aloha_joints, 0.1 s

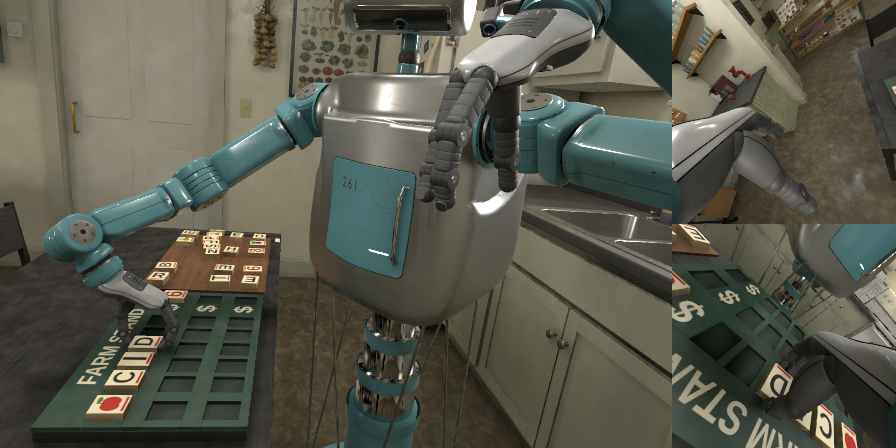R joints 56 24 -53 55 82 -101 -120, 457 -209 792, 0 0 -100, -80 60 0, 48, tips 15 14 125, 21 77 125, 4 77 125. L joints 67 73 -17 131 83 -105 46, 387 339 1183, 0 0 -100, -100 0 0, 96, tips 15 12 123, 21 -106 124, 4 -106 125. Torso joints 320. Base. Camera 709 509 1234, -68 -69 -27, -73 68 9
[1.177, 1.276, -0.304, 2.279, 1.444, -1.841, 0.797, 1.00, 0.015, 0.012, 0.123, 0.021, -0.106, 0.124, 0.004, -0.106, 0.125, 0.970, 0.413, -0.918, 0.963, 1.427, -1.770, -2.100, 0.50, 0.015, 0.014, 0.125, 0.021, 0.077, 0.125, 0.004, 0.077, 0.125, 0.320, 0.000, 0.000, 0.000]

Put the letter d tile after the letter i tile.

[1.177, 1.276, -0.304, 2.280, 1.445, -1.841, 0.797, 1.00, 0.015, 0.012, 0.123, 0.021, -0.106, 0.124, 0.004, -0.106, 0.125, 0.970, 0.413, -0.918, 0.964, 1.427, -1.769, -2.100, 0.52, 0.015, 0.013, 0.125, 0.021, 0.079, 0.125, 0.004, 0.079, 0.125, 0.320, 0.000, 0.000, 0.000]
